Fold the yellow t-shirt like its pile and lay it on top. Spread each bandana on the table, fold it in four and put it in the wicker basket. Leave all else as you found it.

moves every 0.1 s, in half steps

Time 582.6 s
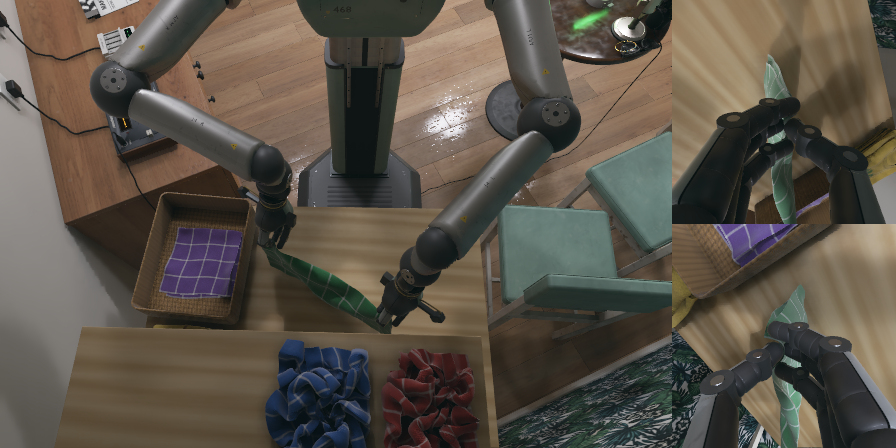C568 R460764347486596477549527583000t500490645i523495644m500507648r477496644e406665383 L527762299481596481436473428000t500509644i523505644m500493648r477504644e590669363

R496498504496510502500e512486490 L476498474496512502500
R496498504498510502500 L478498476496510502500
R498498504498508502500e512490490 L482498480496510502500
R498498504498508502500 L482496482496510502500
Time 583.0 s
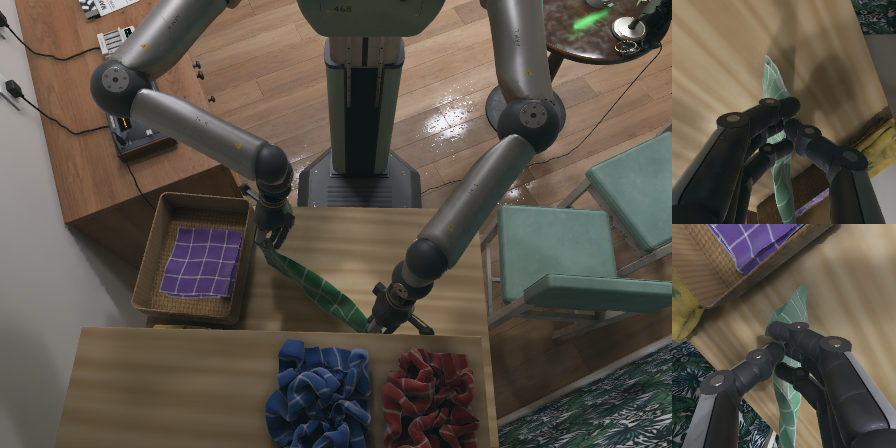C568 R459764347483596476555530578000t500490645i523495644m500507648r477496644e408662381 L522762293478596480431471434000t500509644i523505644m500493648r477504644e582669362

R498496502498506500500e508488494 L486496484498508500500
R500498502498504500500e510484492 L490498490498504500500
R500498502498504500500e508484492 L492498494498504502500
L498498498
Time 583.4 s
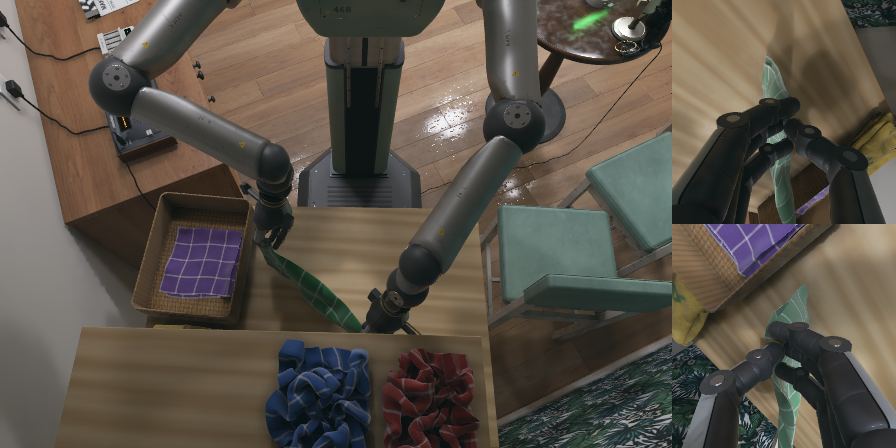C568 R458764347481595475558531575000t500490645i523495644m500507648r477496644e409659380 L518762289477595480428469438000t500509644i523505644m500493648r477504644e576669362

hold
hold
hold
hold
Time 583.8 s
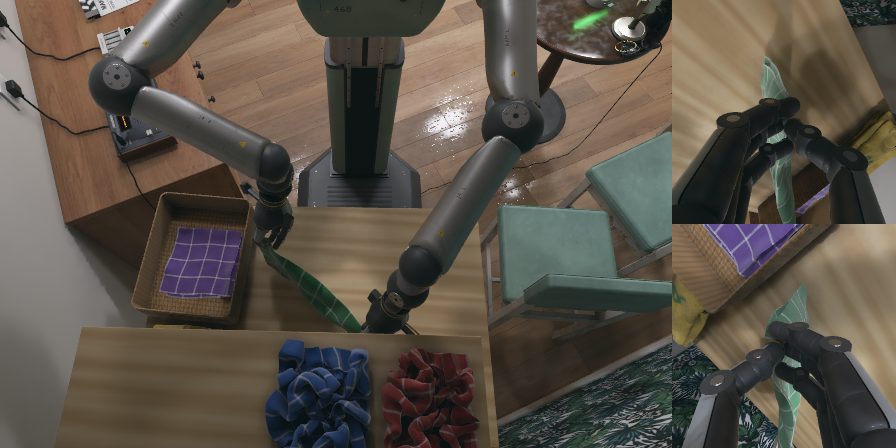C568 R458764347481595475558531575000t500490645i523495644m500507648r477496644e409659379 L518762289476595480428469438000t500509644i523505644m500493648r477504644e576669362

hold
L504498506
R502496504
hold
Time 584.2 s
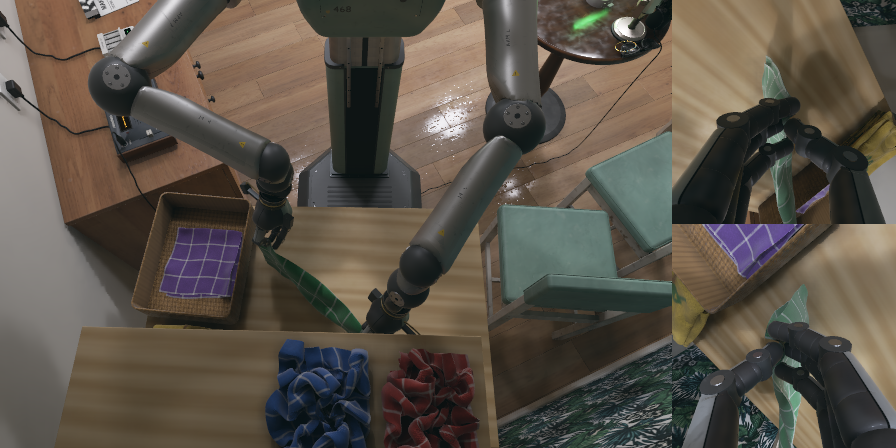C568 R458764347481595475558531575000t500490645i523495644m500507648r477496644e409659379 L519762289476595480428469438000t500509644i523505644m500493648r477504644e576669362

hold
hold
hold
hold
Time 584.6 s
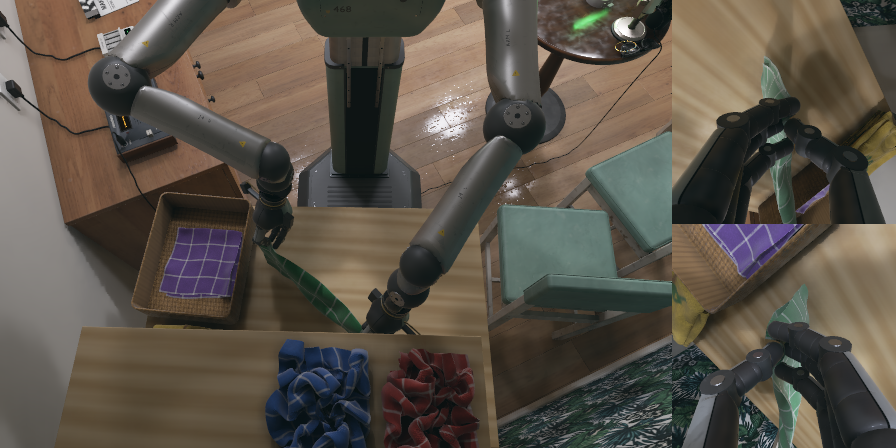C568 R458764347481595475558531575000t500490645i523495644m500507648r477496644e409659379 L519762289476595480428469438000t500509644i523505644m500493648r477504644e576669362

hold
hold
hold
hold
hold
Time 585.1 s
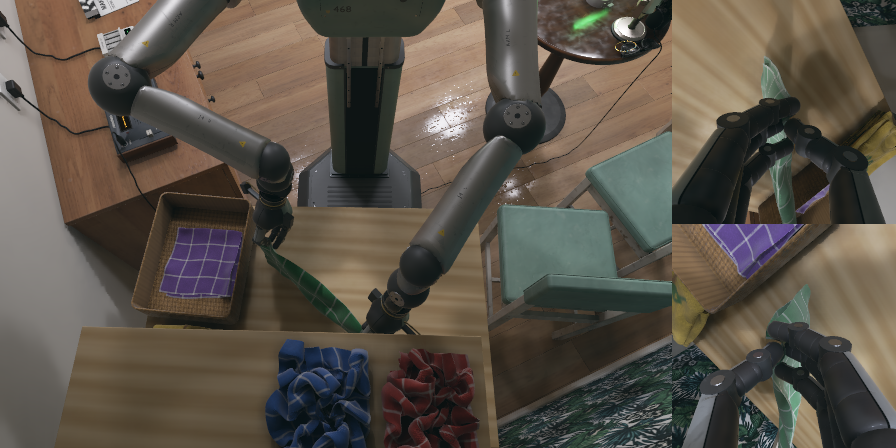C568 R458764347481595475558531575000t500490645i523495644m500507648r477496644e409659379 L519762289476595480428469438000t500509644i523505644m500493648r477504644e576669362

hold
hold
hold
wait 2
R502504504498500502500 L504502504
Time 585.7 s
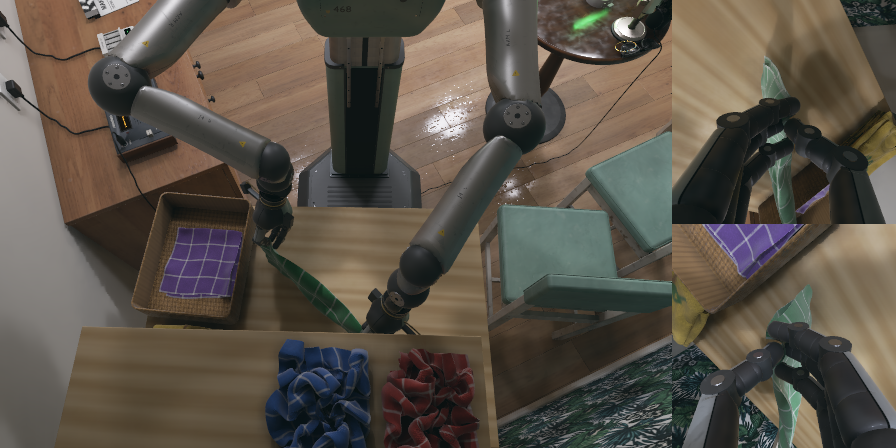C568 R458764347481595475558531575000t500490645i523495644m500507648r477496644e409659379 L519762289476595480428469438000t500509644i523505644m500493648r477504644e576669362

R504510504 L504508506498500502500
R504516506498498502500 L506516508496502504500
R506520510496498504500 L510520510496502504500
R510522514494498504500 L512524512496502504500
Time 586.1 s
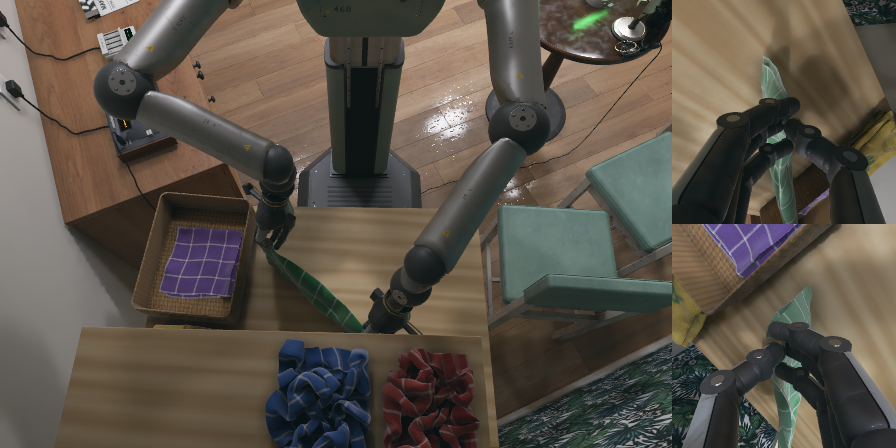C568 R459768348480594473557534575000t500490645i523495644m500507648r477496644e411662378 L520766290475594478428467440000t500509644i523505644m500493648r477504644e580671363

R512524516494498504500 L512524514494502506500
R516524520494498504500 L520524520494502506500
R522522522492498504500 L524522526496502506500
R528520528492498506500 L530520530496502508500
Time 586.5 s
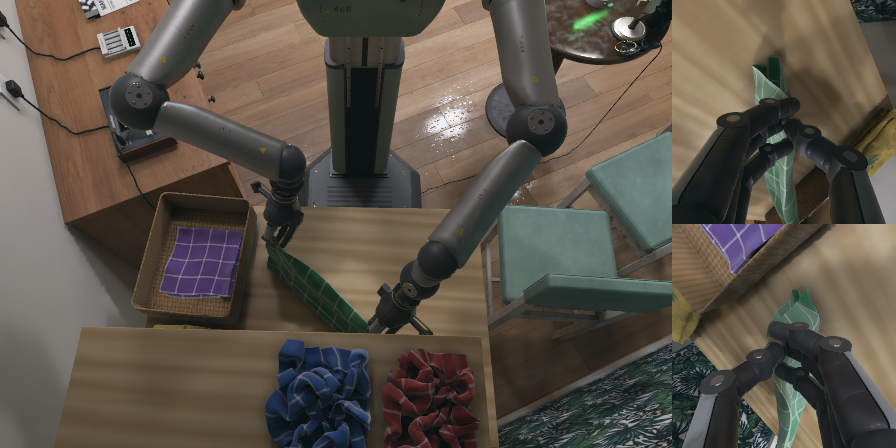C568 R462773351477592468555539574000t500490645i523495644m500507648r477496644e416666376 L523771294470592475428461442000t500509644i523505644m500493648r477504644e589675364

R533518533494498506500e556514473 L533518533496502508500
R535518533494500504500e562506471 L535516533496502506500
R531518532494500504500e558510475 L531520534496502504500
R529522532e556514481 L529524532498500504500
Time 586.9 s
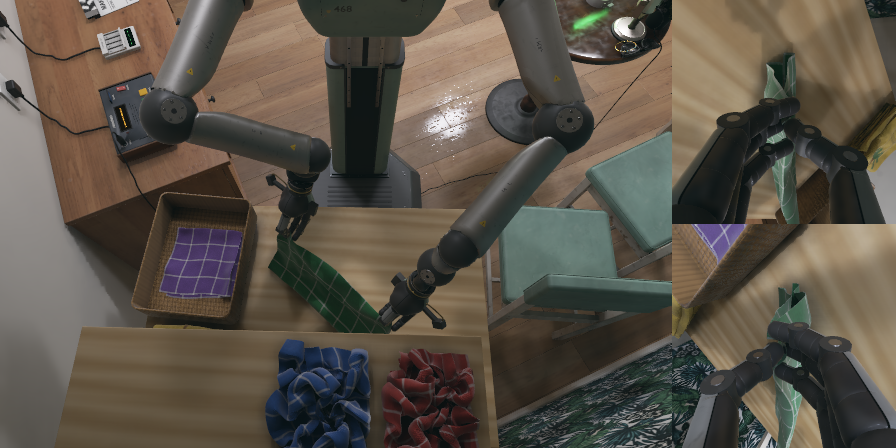C568 R469778358474590464552544573000t500491645i523495644m500507648r477496644e429670370 L530776300466590473429457444000t500509644i523505644m500493648r477504644e603678368

R524524530e554506483 L524524530
R524526528e552512489 L524526530498500502500
R524528528498500502500 L524526530
R522530528 L524528530
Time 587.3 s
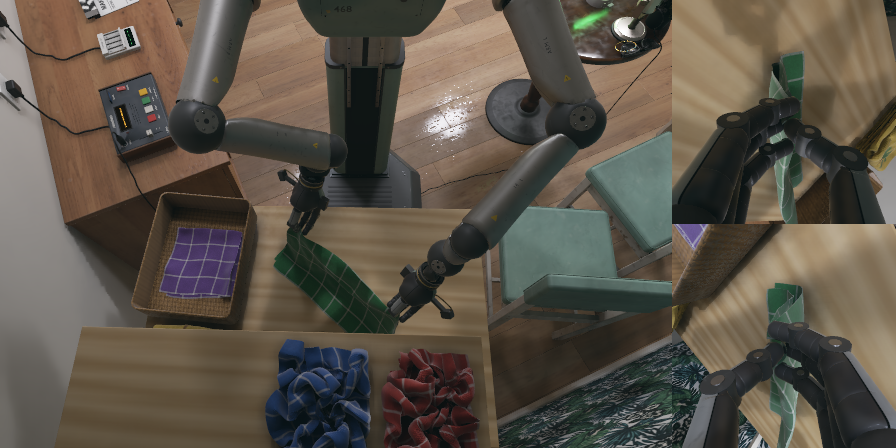C568 R475784364474589463552545572000t500491645i523495644m500507648r477496644e441673368 L536782306465589472430455444000t500509644i523505644m500493648r477504644e610681372

R522528528 L524528528
R522528528498500500500 L524530528498500502500
R522530528 L522530528
R524530528 L522530530
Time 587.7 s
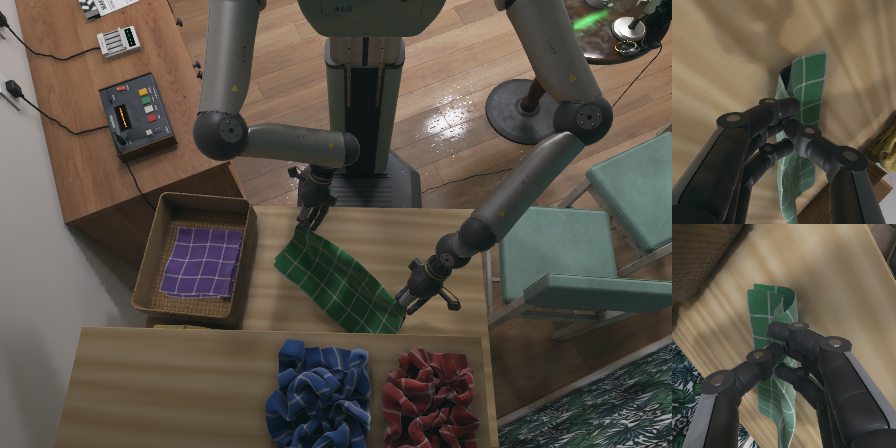C568 R480790370473589462552546572000t500491645i523495644m500507648r477496644e448681369 L541789312464589471431454445000t500509644i523505644m500493648r477504644e615685376

R524530526498500502500 L522528528
R522530526 L522528528498500502500
R522528528e548520507 L524528530
R522528530498500502500e558514505 L524528530498500502500
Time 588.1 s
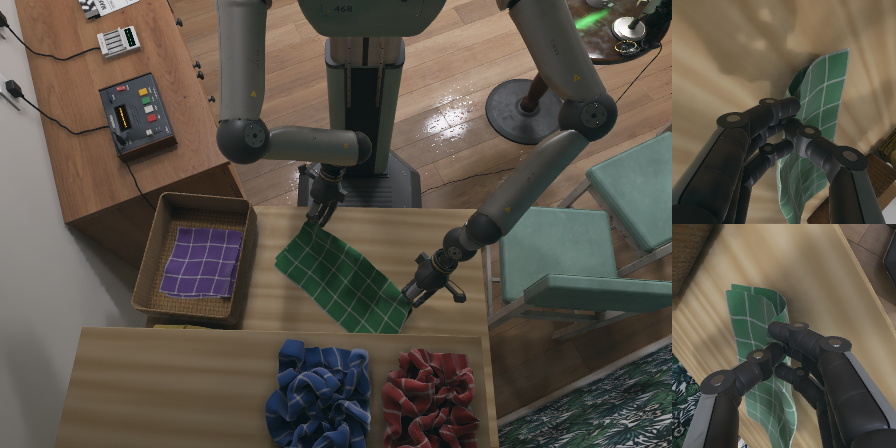C568 R486797375472588462551547572000t500491645i523495644m500507648r477496644e458688371 L547796318463588471431453445000t500509644i523505644m500493648r477504644e620688380

R524528528e552518509 L524528528498500502500
R522530528498500500500 L524528528498500502500
R522528528498500500500 L520526528498500502500
R520526526498500502500 L520526528498500502500
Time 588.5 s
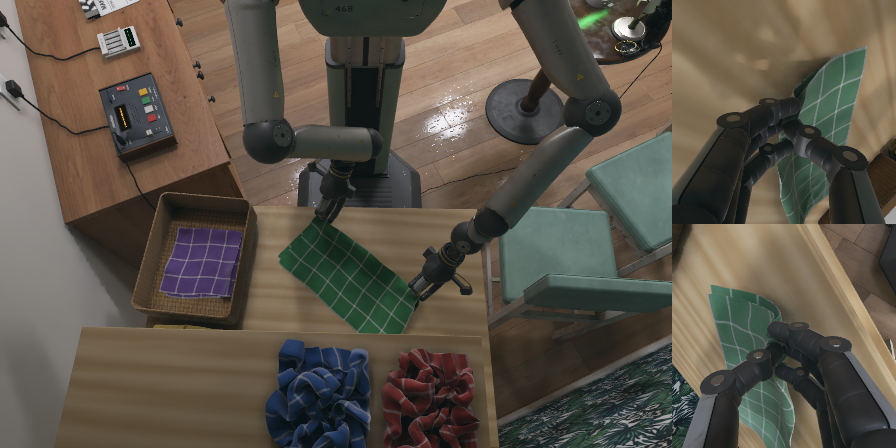C568 R491804381471587460551549571000t500491645i523495644m500507648r477496644e468694374 L552802323462587470432451446000t500509644i523505644m500493648r477504644e624691384

R520526526 L520524526
R518522524498500500500 L520522524
R516520522 L518518522
R514516518 L512514520
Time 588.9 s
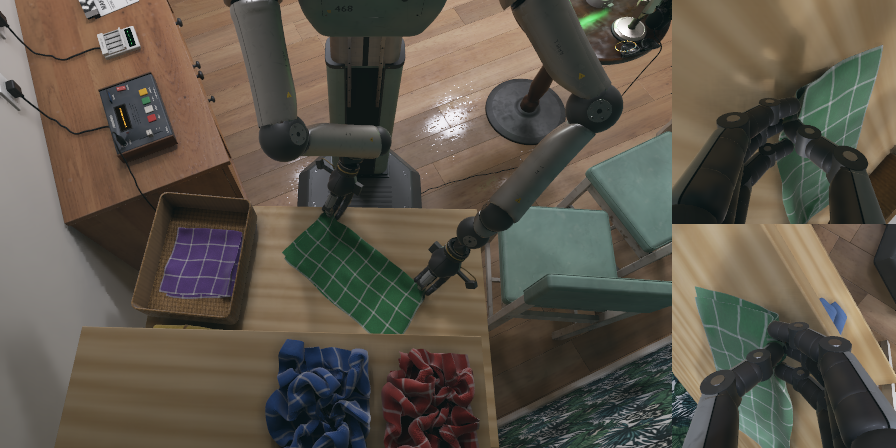C568 R495809385471587459551550570000t500491645i523495644m500507648r477496644e474700378 L556807328461587469432450446000t500509644i523505644m500493648r477504644e626693388

R512512514 L510512516
R508508512 L508508512
R506506510e498512508 L506506510
R502504506e494510506 L502502506
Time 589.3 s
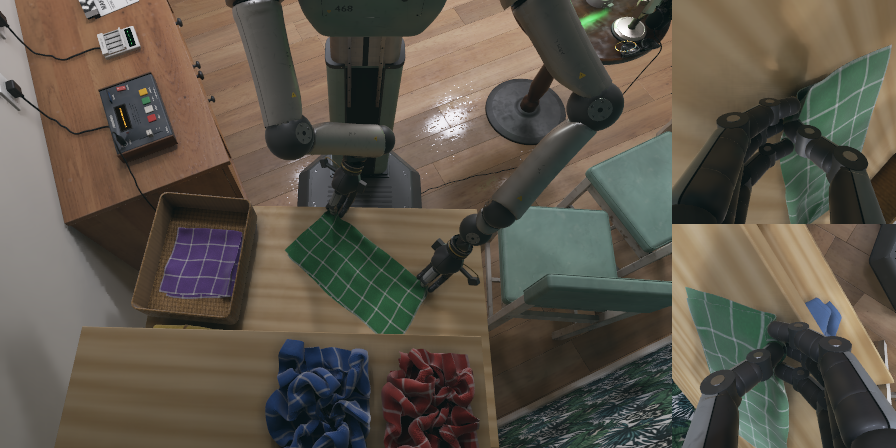C568 R498811388471587460551550570000t500491645i523495644m500507648r477496644e475703381 L559810331461587469432450446000t500509644i523505644m500493648r477504644e628694390

hold
R498498502
hold
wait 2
L496498500
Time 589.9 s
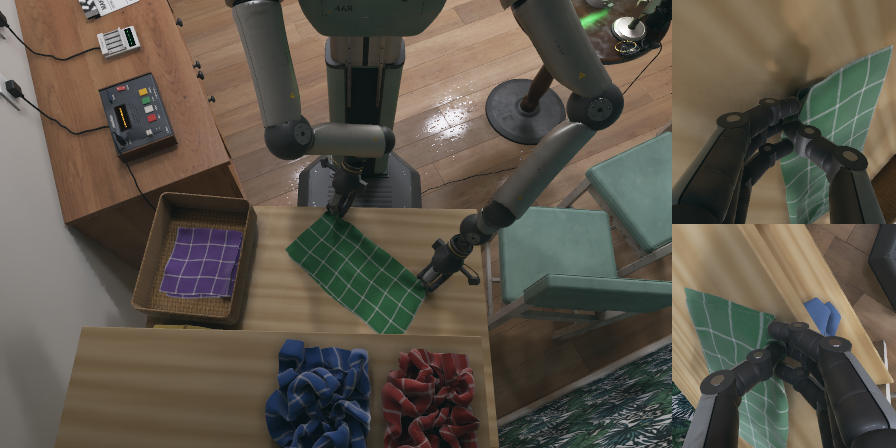C568 R498812388471587460551550570000t500491645i523495644m500507648r477496644e475703381 L559810331461587469432450446000t500509644i523505644m500493648r477504644e628694390

R496500502
L496498500
hold
hold
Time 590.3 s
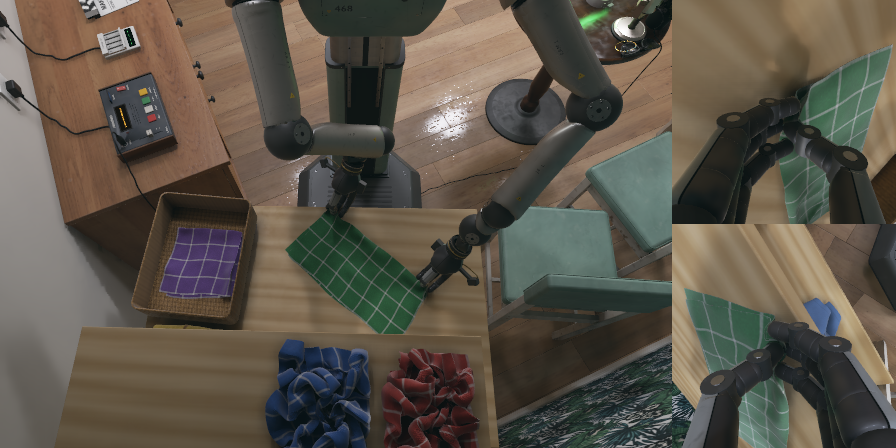C568 R498812388471587460551550570000t500491645i523495644m500507648r477496644e475703381 L559810330461587469432450446000t500509644i523505644m500493648r477504644e627694389

hold
Rt500507496i500503500m500491496r500503500 Lt500493497i500497501m500508496r500498501
Rt500495499i500517503m500505499r500516503 Lt500506500i500483503m500495499r500484503
Rt500479501i500532504m500518499r500532503 L500496504t500522501i500469503m500482499r500468503
Rt500472501i500533502m500524499r500535502 Lt500528501i500467501m500477498r500467501
Lt500525501i500476500
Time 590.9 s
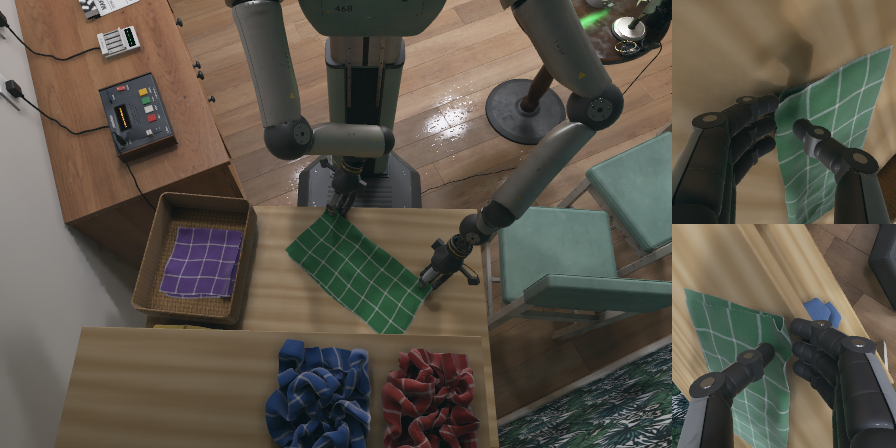C568 R498812388471587460551550570015t500482645i523514647m500515647r477515647e475703381 L559810331461587469432450446015t500518645i523486647m500485648r477486647e627694390

Ri500515500m500518500r500518500 Li500483499m500484499r500484499
Ri500513500m500518500r500516501 Li500489500m500488500r500488500
Ri500507500m500518500r500517501 L500504504500500500500i500489500m500489500r500489500
R500504506m500519500r500518501 Li500490501m500490501r500490501
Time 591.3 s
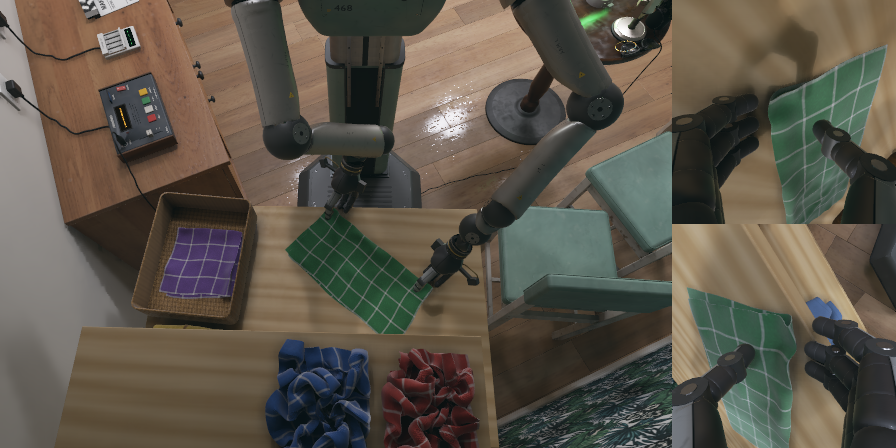C568 R498811388471587459551550570047t500463645i523535647m500528645r477528645e475702381 L558809330461586469432450446051t500537645i523468646m500468646r477468646e627694389

Ri500501500m500519501r500519501 Li500491501m500490501r500490501
Rm500519501r500519501 Li500491501m500490501r500490501
Rm500519502r500519501 L504508506i500491501m500490501
R502506508m500520502r500520502 L506508508i500491501m500490501r500490501
R504506510m500520502r500520502 L508508510i500491501m500490501
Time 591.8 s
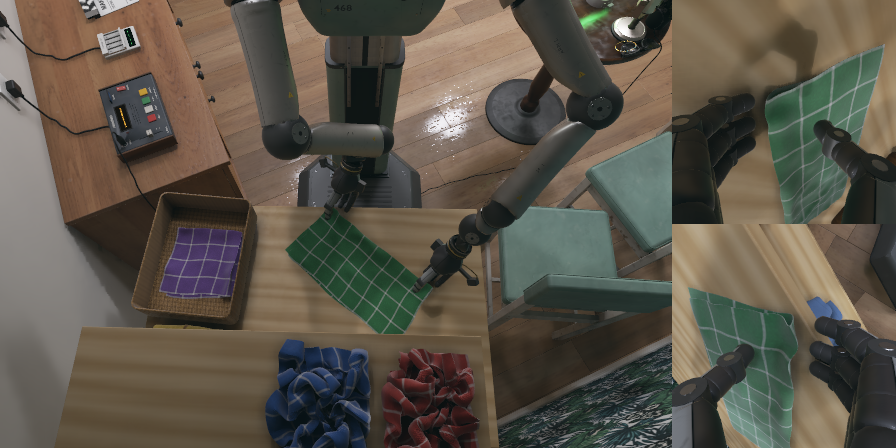C568 R498811388471587459551550570052t500462645i523536647m500532645r477532645e474702380 L558809330461586469432450446054t500538645i523465646m500465646r477465646e627693389

R506506512m500521502r500521502 L510506512i500491501m500490501r500491501
R506504514m500521502 L510504514r500491501
R508502514m500521502r500521501 L510502514
R510498516m500520501r500520501e522498504 L510498516r500493501
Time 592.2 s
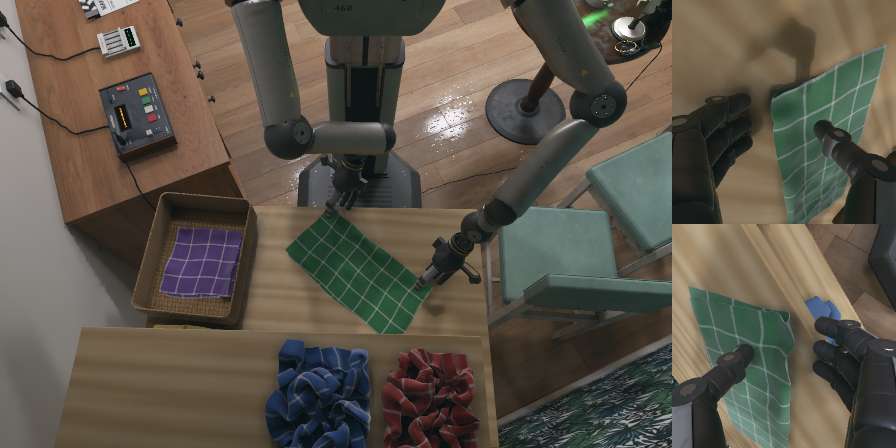C568 R499810389471587459551550570062t500462645i523536647m500542647r477535646e476703381 L559808331461586469432450446058t500538645i523462647m500462647r477462646e629693390

R508492516m500505500r500520501e524492500 L512494516i500495501
R506486512502498500500m500489500e514488496 L510488514502496498500i500497501m500496501r500497501
R504482512506496498500m500485500r500514500e498480486 L506480512506490494500i500501500m500499500r500499500
R502476508512492494500r500492500 L502472506510482490500i500506500m500505500r500505500
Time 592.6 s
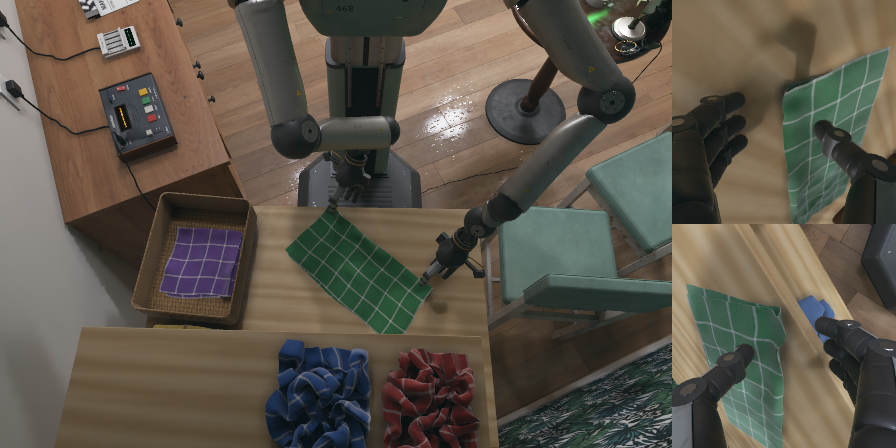C568 R501808392472588460551548571065t500462645i523536647m500545647r477552647e478700379 L562806334463588469433452444064t500538645i523457647m500456647r477457647e632691391

R502472506516490492500m500493500r500484500 L500468504512476488500i500507499m500507499r500507499
R502470506516490490500r500484500 L498468504514474488500m500507499
R502472504516490490500m500498499r500490499 L500470504514476488500
R498476500516488492500 L500476506514474488500m500502500
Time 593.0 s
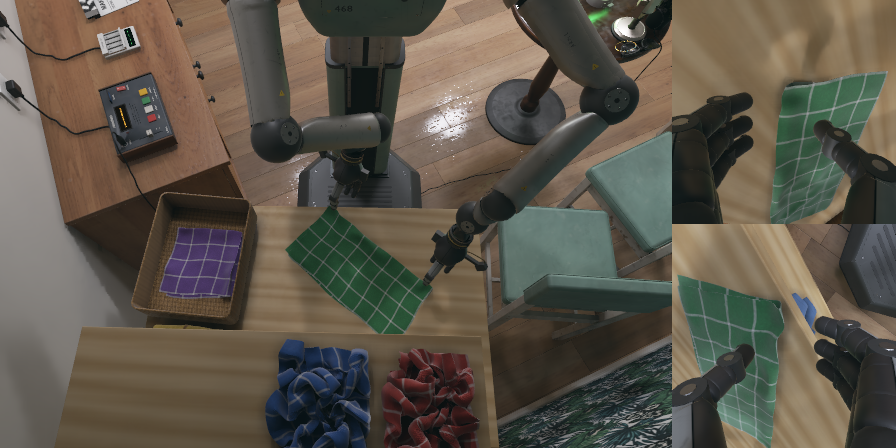C568 R502801393482594470547535581056t500463645i523536647m500536647r477538647e469692373 L563799334477594473442465427057t500538645i523464647m500463646r477463647e631687388

R496482492514484494500 L496482514514472490500
R492484478512478496500 L492484520512472494500
R489486460512474496500e426470487 L488486528510470496500
R485488444512474496500e414472493 L485488536512470496500
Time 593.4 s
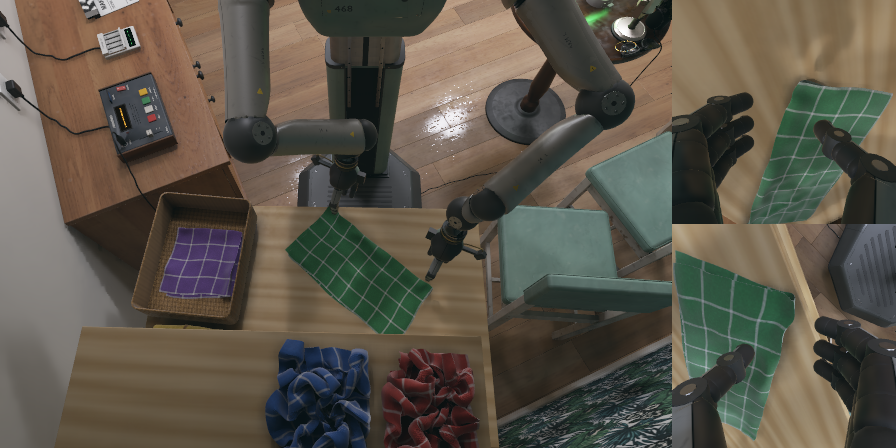C568 R501798387489597477535525590055t500462645i523536647m500536646r477536646e457685370 L562796339487597478458475413056t500538645i523464647m500464646r477463646e628688386

R483488432512474496500e414476499 L481488540512470496500
R483488422512474496500e426472501 L477490542512470496500
R481490416512474498500 L477492542512470496500
R483490414512474498500 L475490540512470496500
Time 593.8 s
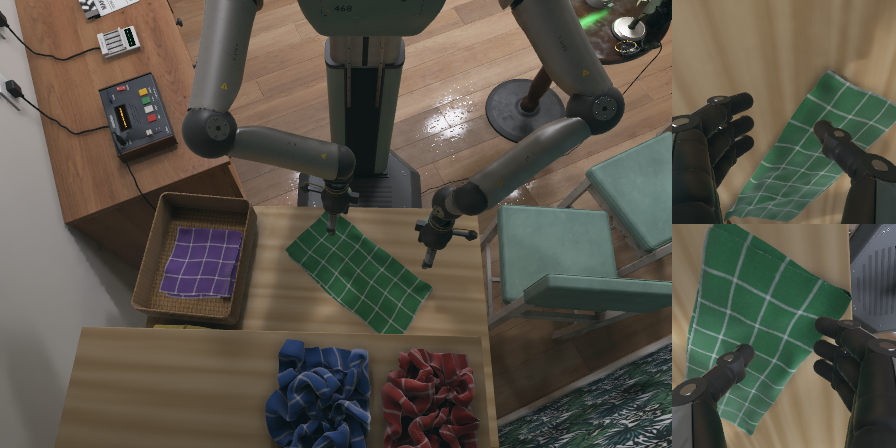C568 R497796370495599485517516597055t500462645i523536647m500536646r477536646e442678369 L557794348494599485479484404056t500538645i523464647m500464646r477463646e624690384

R485492418512474496500 L475494536512470496500
R487494424512474496500 L472494528512470496500
R489494432510472498500 L472496520510468496500
R493496444506470500500 L470498510508466498500
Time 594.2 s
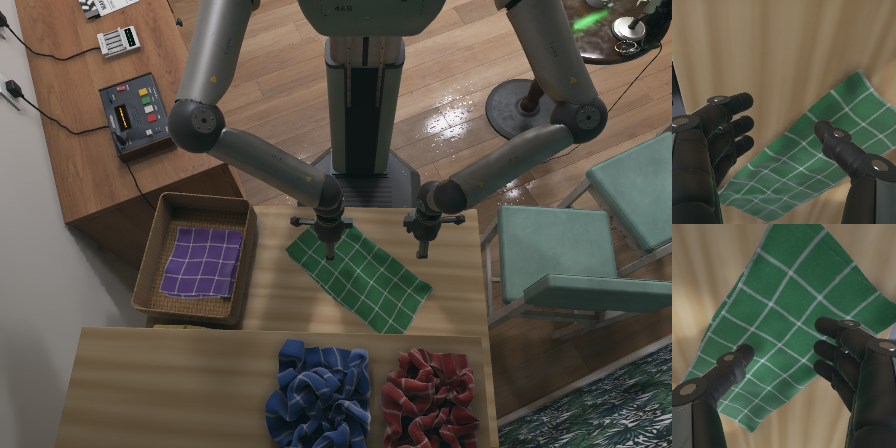C568 R494795355499600492500508600055t500462645i523536647m500536646r477536646e439672368 L553793354499600492499492400056t500538645i523464647m500464646r477463646e617693381

R499498452504468500500e510502498 L470500504506466500500
R501500456504464500500e514506498 L468500503504466500500
R501500460502464502500e526500494 L464500503502464500500
R505500460500464502500e526504496 L462500503502462500500
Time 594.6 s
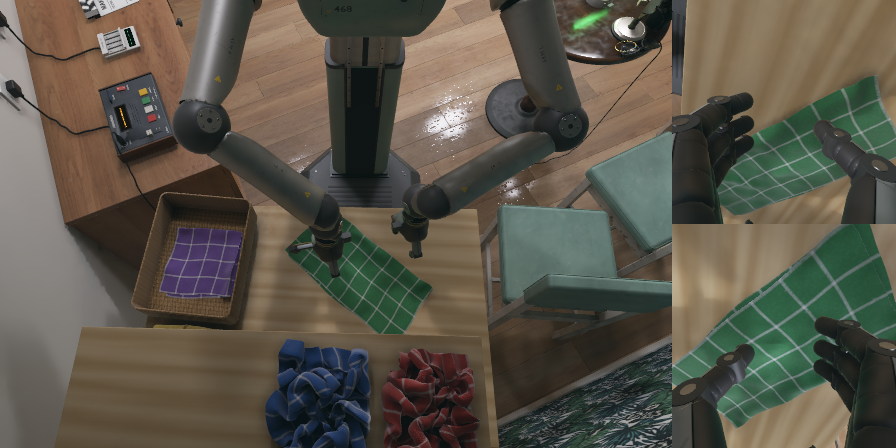C568 R494795343501600496471504596055t500462645i523536647m500536646r477536646e442672367 L545793355501600496529496404056t500538645i523464647m500464646r477463646e609696379

R505502460502464502500e524512500 L460500503502464502500e460504485
R507502464502464502500 L456502503502464502500e456492479
R509502466502462502500 L454504501500464500500e454498483
R511504468502462500500 L452504501500464500500
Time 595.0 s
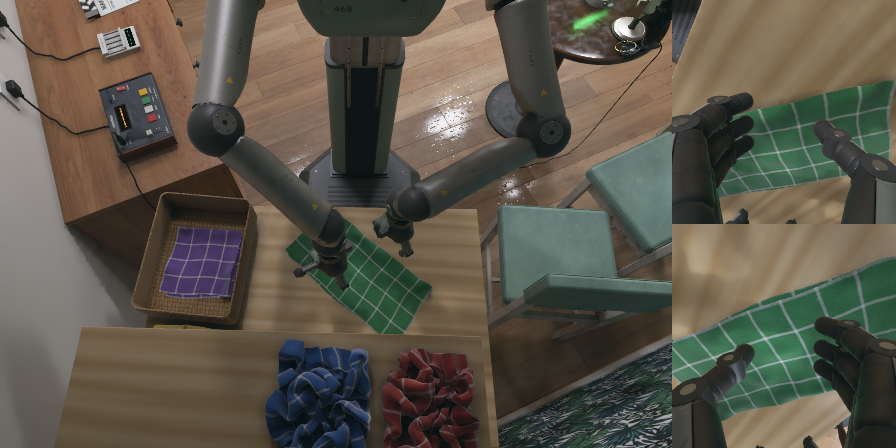C568 R496796335501600498448502586055t500462645i523536647m500536646r477536646e449673366 L536794355501600498552498415056t500538645i523464647m500464646r477463646e600697376

R512506472502466500500 L452506503502464502500
R512504476500468502500 L454506503502468502500
R510502482500474502500e532514501 L462504503502474500500e460500491
R508502488500482500500e520518504 L472502502500482500500e470490488
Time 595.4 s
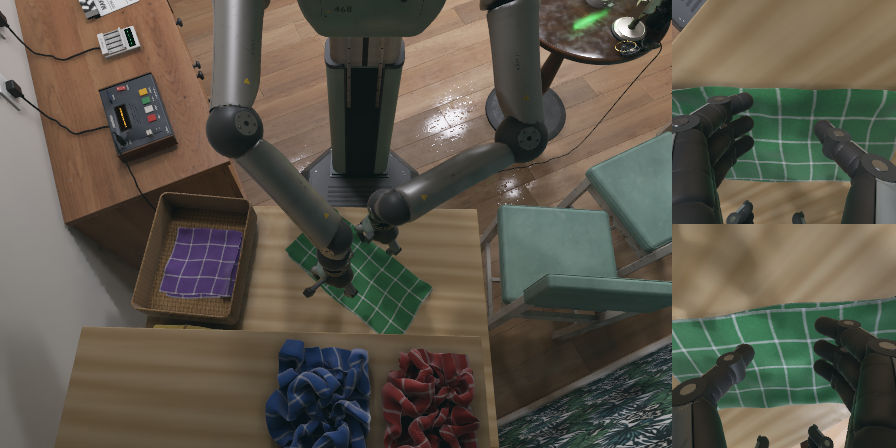C568 R498797328500600500427500568055t500462645i523536647m500536646r477536646e456674366 L525796355500600500574500432056t500538645i523464647m500464646r477463646e591699375

R506502494500488500500e514514504 L482500500500488500500e482492492
L492500502
hold
hold
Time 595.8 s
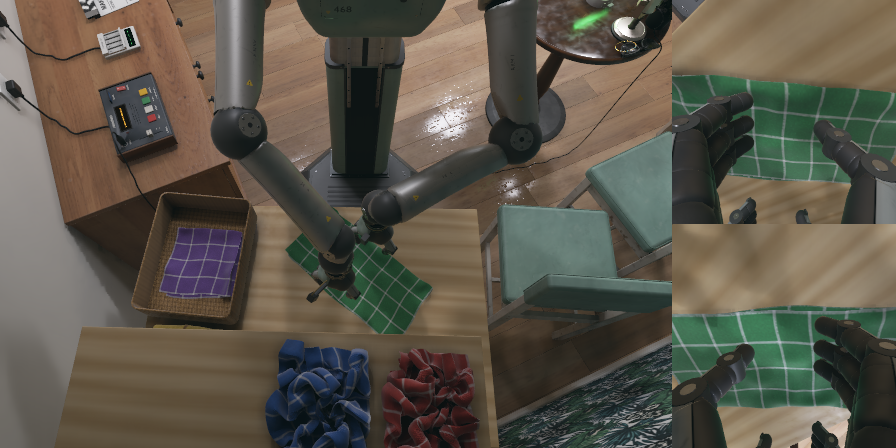C568 R499798327500600500423500564055t500462645i523536647m500536646r477536646e457675366 L523796355500600500577500436056t500538645i523464647m500464646r477463646e588698374

hold
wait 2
L502500502
hold
hold
